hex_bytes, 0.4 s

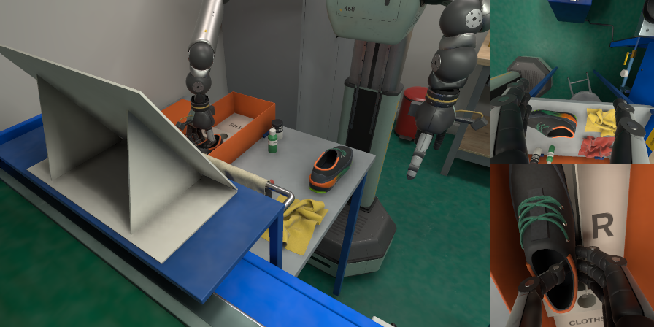R -178 639 934, -7 100 0, -78 -6 62, 3, tips 0 -9 143, 23 12 145, 0 12 145, -23 11 145. L 398 496 642, -1 100 1, -59 0 -81, 126, tips 0 76 145, 23 -74 147, 0 -74 147, -23 -74 147. Base. Camera 711, -3 61 79, 100 5 0

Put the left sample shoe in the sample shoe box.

8007FA804800800800F828006ED8848008D685C8008D485A80089783C800800800800800800000800800800800800800800800800800800800800800800
